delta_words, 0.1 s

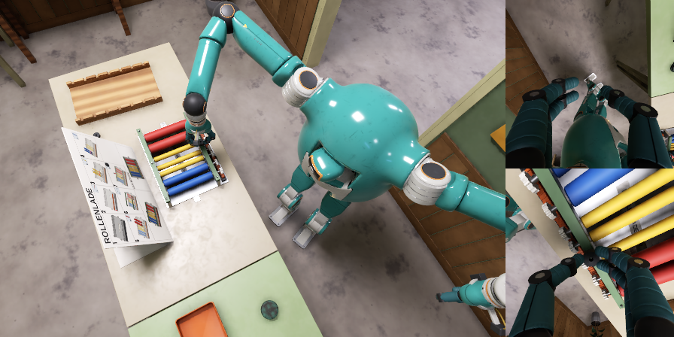R -127 1064 585, 0 100 0, -100 0 -2, 16, tips 0 -17 145, 12 15 146, -12 17 146. L 562 837 34, -1 100 0, -99 -1 -11, 32, tips 0 25 145, 12 -24 147, -12 -24 147. Base. Camera 1147, 6 91 41, 100 -7 0

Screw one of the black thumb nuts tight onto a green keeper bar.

R down 1 near 1 cw 26 close 15t500515494i500488496m500488496 L right 0 close 1t500500500i500500500m500500500 B500500500
